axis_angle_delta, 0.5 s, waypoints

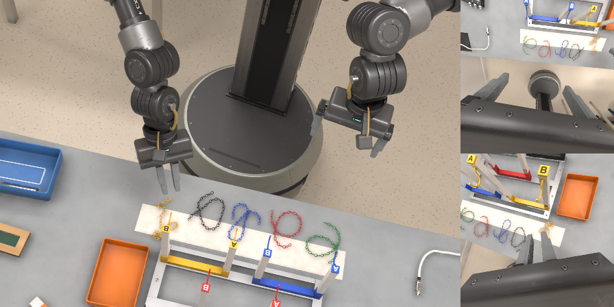R 698 -47 157, 36 32 -88, 60 -80 -5, 16. L 579 257 368, 0 0 -100, 0 -100 0, 110. Camera 1298 159 1422, -50 -8 -86, -33 94 11

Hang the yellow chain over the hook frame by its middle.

right position: 1.3 2.4 -10.4; rotation: 0.27 -0.60 0.76 13.4
left position: 0.0 0.0 0.0
